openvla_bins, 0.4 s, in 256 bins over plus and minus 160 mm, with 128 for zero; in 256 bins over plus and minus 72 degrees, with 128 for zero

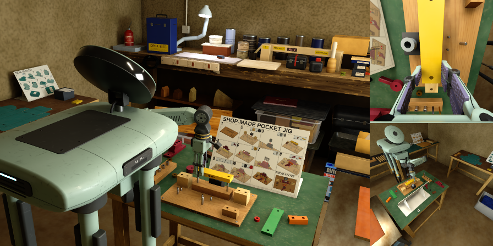R 71 197 1511, -2 93 36, -47 31 -82, 41. Base. Camera 1691, 2 -93 -36

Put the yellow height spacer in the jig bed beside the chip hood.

128 131 129 128 128 128 68 128 128 128
